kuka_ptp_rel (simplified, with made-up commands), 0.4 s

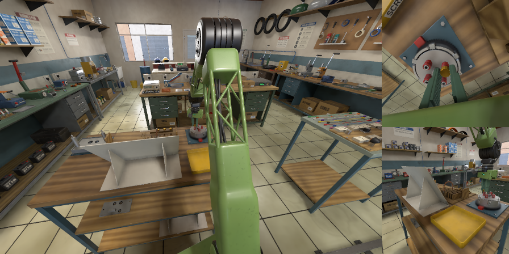R joints 14 31 104 0 45 -159, 789 -179 98, 0 0 -100, 57 82 0, 20. Torso joints 540. Base. Head -22 32. Camera 23 161 623, 78 -31 -54, -37 -93 0

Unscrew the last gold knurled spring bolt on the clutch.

PTP_REL {A1 0.02, A2 0.01, A3 -0.01, A4 0.07, A5 0.01, A6 -0.38}
GRIP(29.7)
